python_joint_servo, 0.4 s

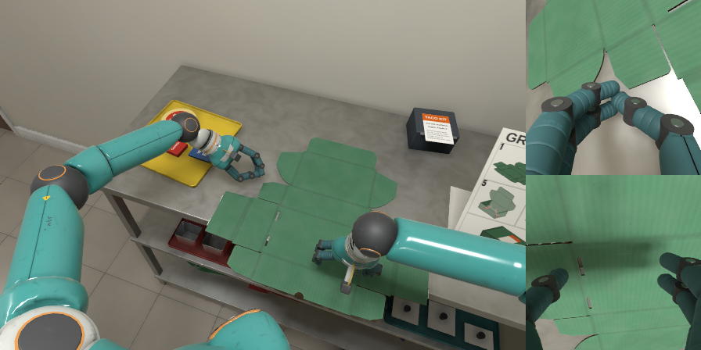R joints 88 52 -81 120 74 -75 -1, 404 -82 909, 20 8 -98, -2 100 7, 89, tips 0 -54 146, 12 53 147, -12 53 147. L joints 66 58 -62 70 124 -52 -22, 592 193 900, 23 -69 -68, -81 25 -53, 0, tips 0 6 144, 12 -2 146, -12 -2 146. Torso joints 483. Base. Camera 45 -21 1633, 58 21 -79, 34 -94 0
right.servo_j([1.531, 0.901, -1.420, 2.093, 1.290, -1.306, -0.024])
right.gripper.move(0.089)
right.move_thumb(0.000, -0.054, 0.146)
right.move_index(0.012, 0.053, 0.147)
right.move_middle(-0.012, 0.053, 0.147)
left.servo_j([1.143, 1.013, -1.088, 1.225, 2.165, -0.908, -0.388])
left.gripper.move(0.000)
left.move_thumb(0.000, 0.006, 0.144)
left.move_index(0.012, -0.002, 0.146)
left.move_middle(-0.012, -0.002, 0.146)
torso.move(0.483)
base.move(0.000, 0.000, 0.000)

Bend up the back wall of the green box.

right.servo_j([1.551, 0.784, -1.455, 2.252, 1.165, -1.410, 0.253])
right.gripper.move(0.090)
left.servo_j([0.994, 0.978, -0.961, 1.178, 2.379, -0.804, -0.220])
left.move_thumb(0.000, 0.006, 0.143)
